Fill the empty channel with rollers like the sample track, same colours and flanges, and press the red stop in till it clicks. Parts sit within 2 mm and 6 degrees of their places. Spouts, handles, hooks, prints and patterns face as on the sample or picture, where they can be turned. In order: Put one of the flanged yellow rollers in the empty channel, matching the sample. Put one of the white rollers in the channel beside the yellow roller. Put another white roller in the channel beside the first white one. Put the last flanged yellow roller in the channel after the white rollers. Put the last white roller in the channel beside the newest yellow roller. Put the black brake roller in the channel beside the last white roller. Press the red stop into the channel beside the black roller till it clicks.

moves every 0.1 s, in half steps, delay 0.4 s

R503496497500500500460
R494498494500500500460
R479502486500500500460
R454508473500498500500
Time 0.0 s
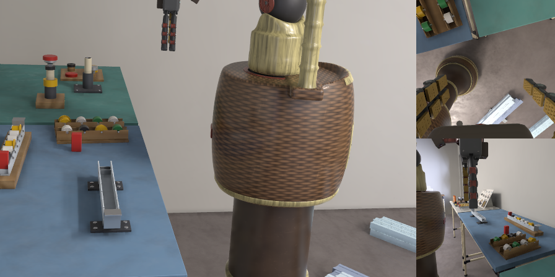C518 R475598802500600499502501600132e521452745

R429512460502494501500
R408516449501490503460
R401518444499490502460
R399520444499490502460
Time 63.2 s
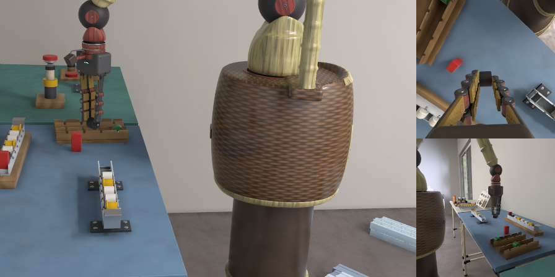C518 R430630692501600500586500449023e484469696

R535500394498446499500
R534506395497448501500
R532514403497456501500
R529524417498466499500
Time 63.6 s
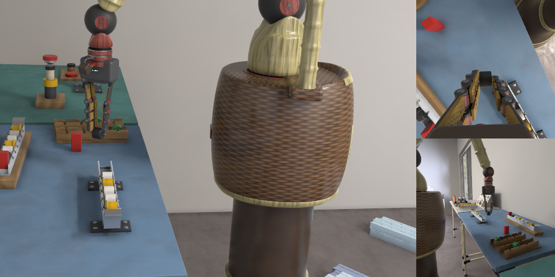C518 R436630673500600501598500479023e487468684

R519530445498480499500
R507530473
R502520494
hold
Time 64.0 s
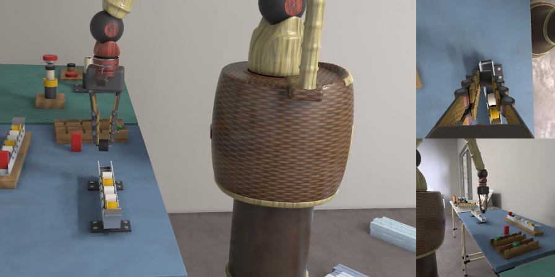C518 R444633651500600501599500514023e489471672

hold
hold
hold
hold
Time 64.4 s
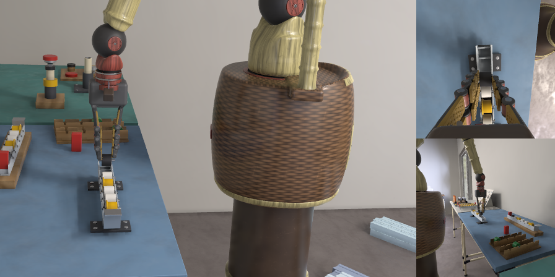C518 R444637647500600500598500518023e488474669

hold
R501496504
hold
hold
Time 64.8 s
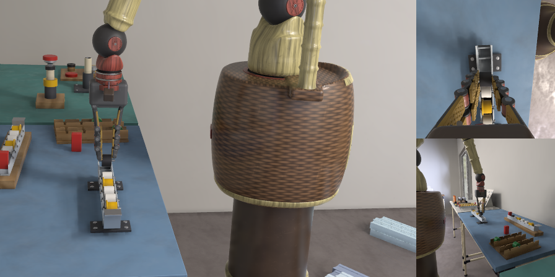C518 R444637647500600500598500518023e488474669

hold
R504512501
R503526503
R503532503
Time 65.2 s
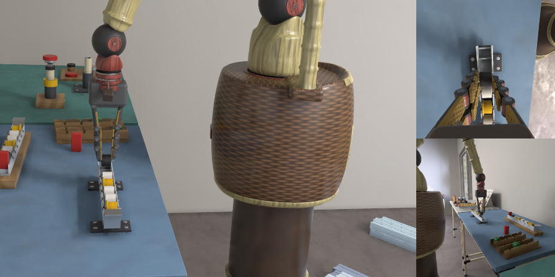C518 R444637647500600500598500518023e488474669

R499522502
R502514501
R504508501500500500514
R504504501
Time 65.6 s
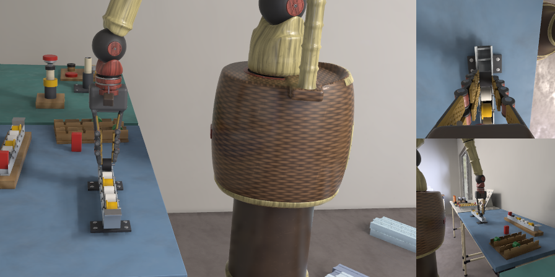C518 R444642647500600500598500518023e485477668

R501502503
hold
hold
hold
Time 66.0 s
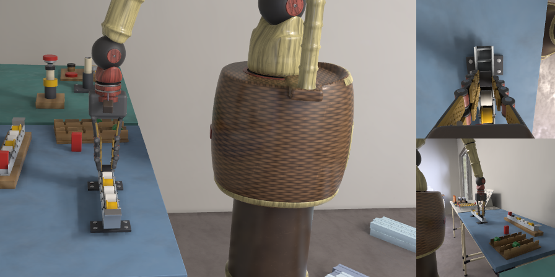C518 R445645647501600500598499518023e484479667

hold
hold
hold
hold
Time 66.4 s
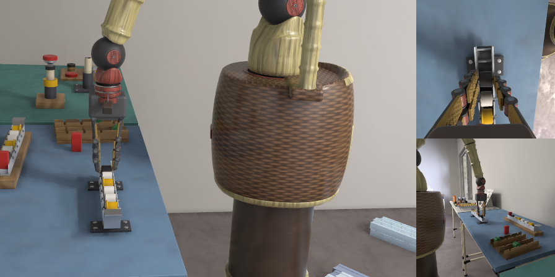C518 R444645647501600500598499518037e484480667

hold
R501482503
R500466506499500502513
R491452525
R483452549
R469464578501502498500
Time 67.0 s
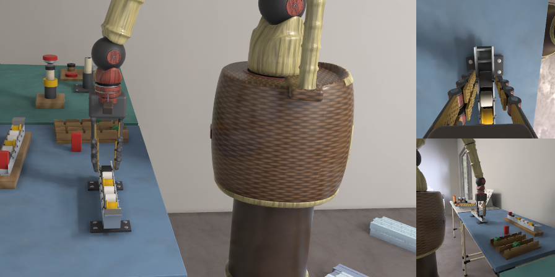C518 R444644647501600500598499518037e484479667

R458478597501504498500
R452488606500506500500
R454492607
R457496606502504501500
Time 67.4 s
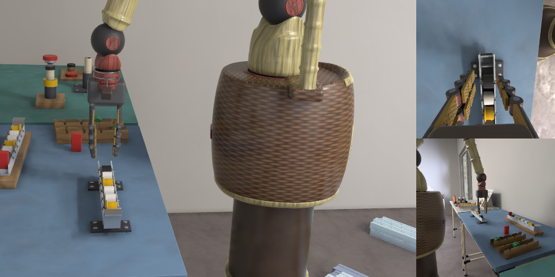C518 R440636658500600500599500517051e486473675

R457496606502504501500
R454496607502506501500
R454498607
R454500607502504501500
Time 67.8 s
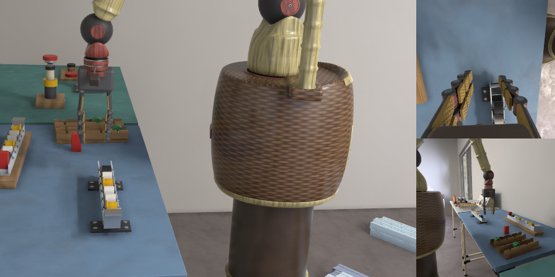C518 R430635679500600499599500514050e482473688

R455502605502504501500
R456506601502506501500
R463516589
R476524564
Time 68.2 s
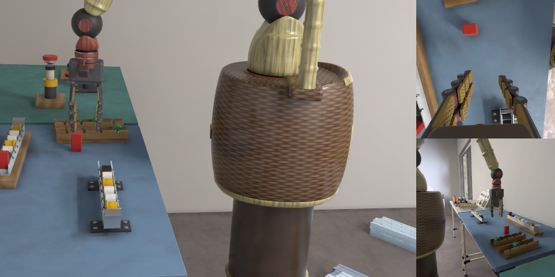C518 R420635700501600499599499511050e477476700

R486524533
R496514511
hold
hold
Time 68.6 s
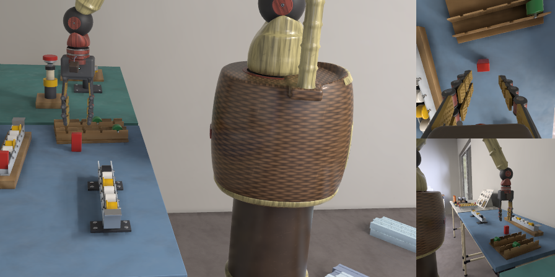C518 R413639716501600499600499508050e472481710

hold
hold
R504518501500494500500
R506536500499490502500
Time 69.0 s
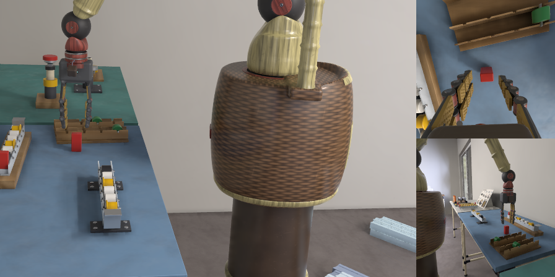C518 R413640717500600500600500509050e471483711

R507546498500492500500
R503536499501496503468
R502524501
R504512501500500500500
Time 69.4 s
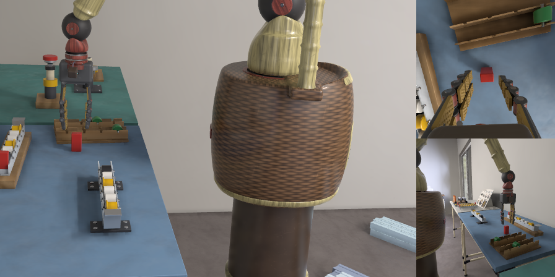C518 R414645717500600499599500513050e469485711

R502502501
R504500501
hold
hold
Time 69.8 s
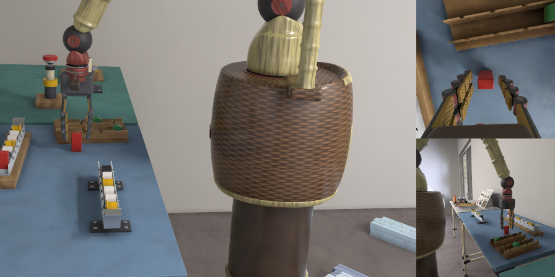C518 R413650717500600500599500514049e467490711

hold
hold
hold
R502484501
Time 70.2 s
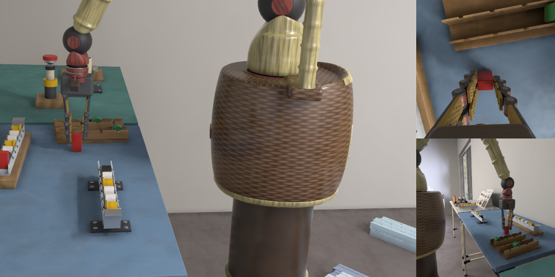C518 R414651717500600500599500514028e467490711

R503466499
R505440491
R514424479
R525420458500498500500
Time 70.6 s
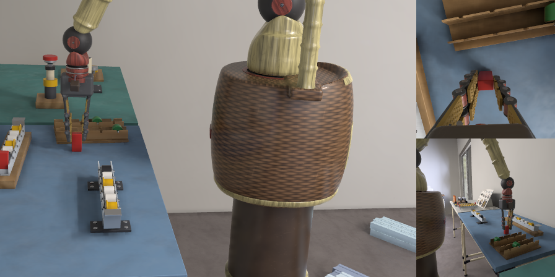C518 R414650717500600500599500514028e467490711

R536432434
R544452416
R547468406498498499500
R551482403
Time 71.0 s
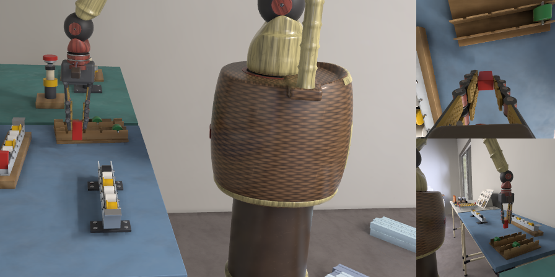C518 R416637712499600500599501514028e474479708

R551488403498498499500
R550494405499498497500
R550496405498496499500
R551500403
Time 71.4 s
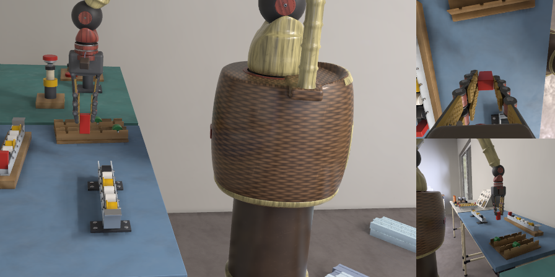C518 R425630694499600500599501515028e482471698

R550502405498498499500
R547510415
R538516426
R525524454
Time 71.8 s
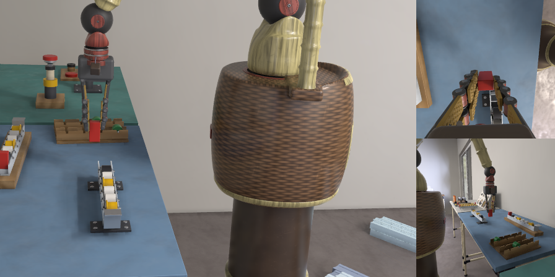C518 R434629675499600501599501517028e487469687

R512526479
R503518497
hold
hold
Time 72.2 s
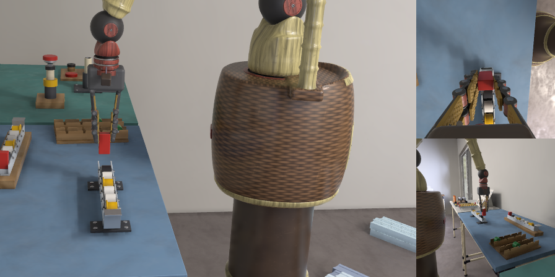C518 R442633659500600501598500518028e488470677

hold
hold
hold
R502500501
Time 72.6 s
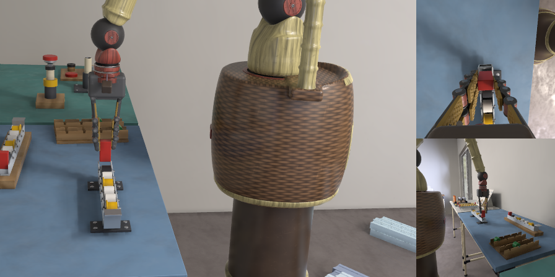C518 R442635659500600500598500517028e487472677

R502504501
R502510501
R502512501
R504514501
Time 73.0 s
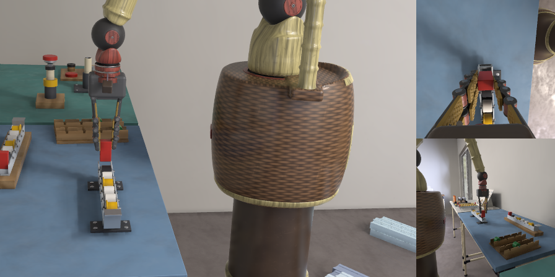C518 R442636659500600500598500517028e487472676

R503514503
R501512503
R501512503
R502512501
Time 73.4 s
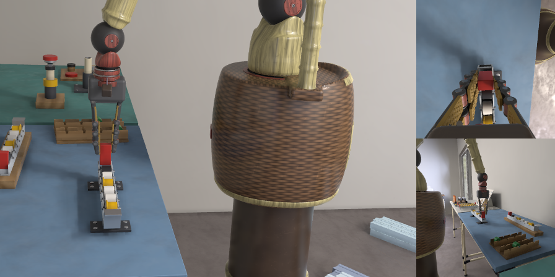C518 R442639659500600500598500517028e485474676

R504510501
hold
R501498503
hold
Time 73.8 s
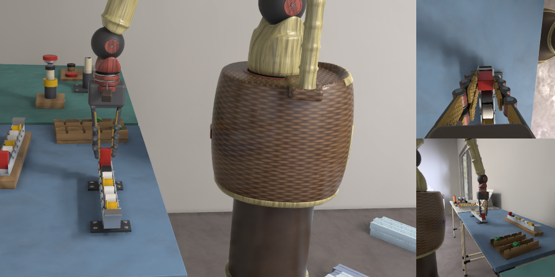C518 R442642659500600500598500517028e484477675

hold
R503502503
R504510501
R504514501
R502514501
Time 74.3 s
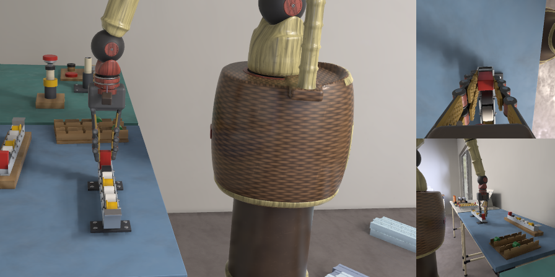C518 R442643659500600500598500517028e483477675

R504520501
R502526501
R502532501
R504536501
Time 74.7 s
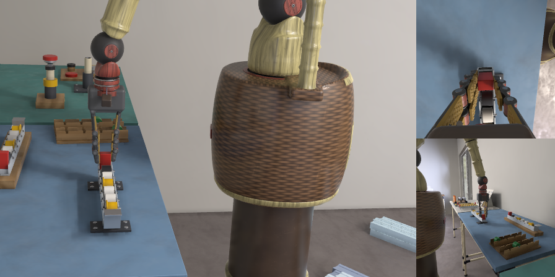C518 R442644659500600500598500517028e482478674

R504538501
R498498499500500500500
hold
hold
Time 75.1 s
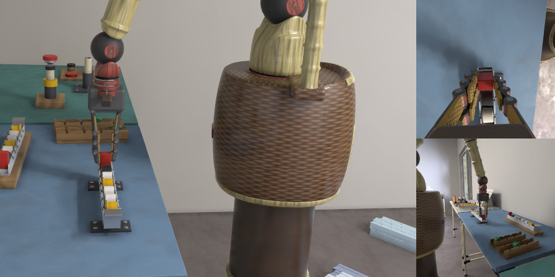C518 R442644659500600500598500517028e481479674

hold
hold
R499498502
R501496503
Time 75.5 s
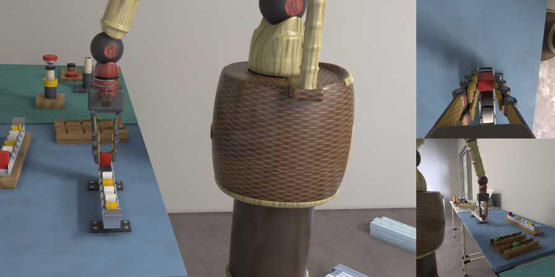C518 R442644659501600500598499518028e482479674

hold
R503494503
R503492503
R501490503
hold
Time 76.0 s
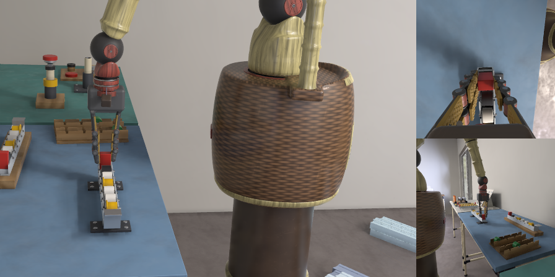C518 R442644659501600500598499518028e482478675

hold
R501494503
R501496503500500500520
hold
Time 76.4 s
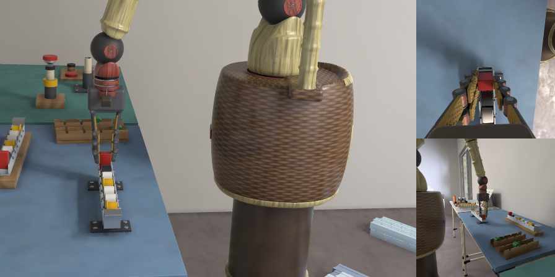C518 R442644659501600500598499518028e483478675

hold
hold
hold
hold
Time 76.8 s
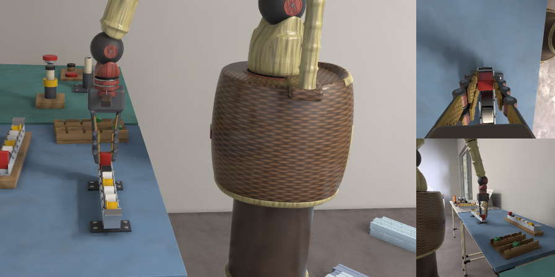C518 R442644659501600500598499518028e482478675

hold
hold
R504496501
R503488503
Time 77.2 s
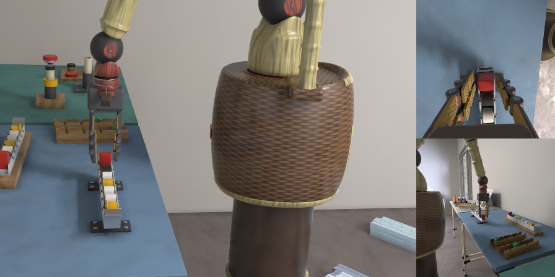C518 R442644659501600500598499518048e482478675

R503474503
R503454503
R504436501
R502424501
R502422501
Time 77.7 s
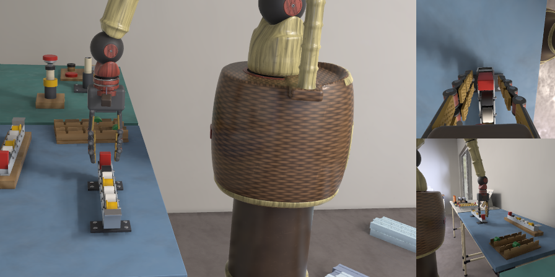C518 R442642659501600500598499518048e483477675

R501434503
R503450503
R501470503
R501482503
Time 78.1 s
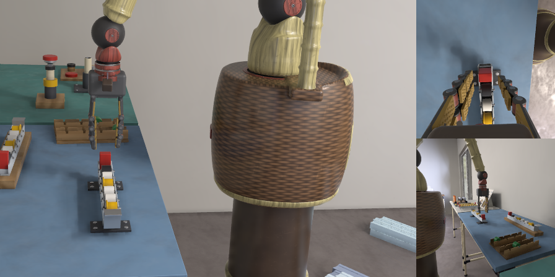C518 R442628659500600500598500518048e491467678

hold
hold
hold
hold
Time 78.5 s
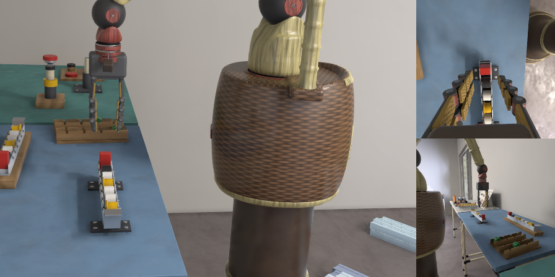C518 R442622659501600500598499518048e495463679

hold
R504496501
hold
hold
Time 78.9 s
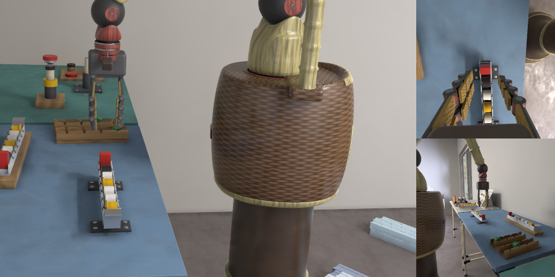C518 R442621659501600500598499518048e495463680

hold
hold
hold
hold
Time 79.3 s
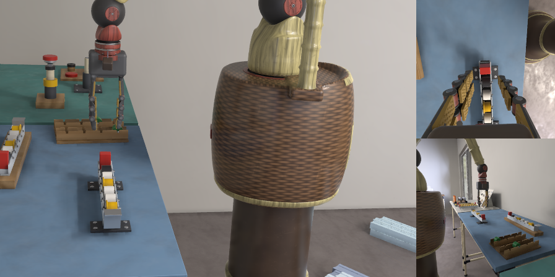C518 R442621659501600500598499518048e495463679

hold
hold
hold
hold
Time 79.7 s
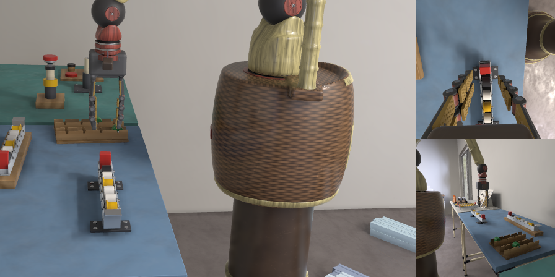C518 R442621659501600500598499518048e495463679

done
